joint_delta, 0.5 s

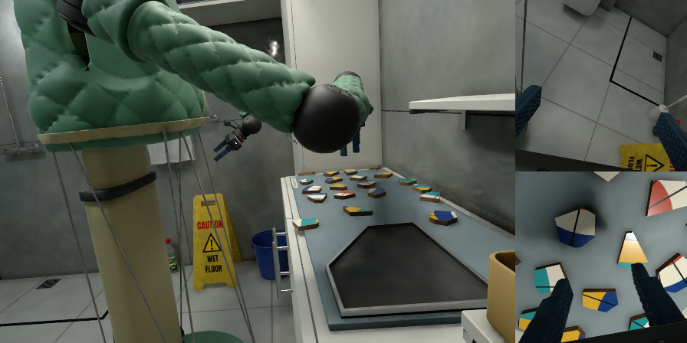R joints 57 14 -77 104 -121 100 -55, 617 158 135, 0 0 -100, -66 -75 0, 57. L joints 8 97 -73 141 91 -77 64, 64 433 122, -82 -14 -55, -29 94 20, 110. Torso joints 859. Camera 515 -877 305, -20 96 -20, 98 18 -11

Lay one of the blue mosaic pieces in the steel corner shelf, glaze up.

R450343520316406492793500 L500500500501500500502500
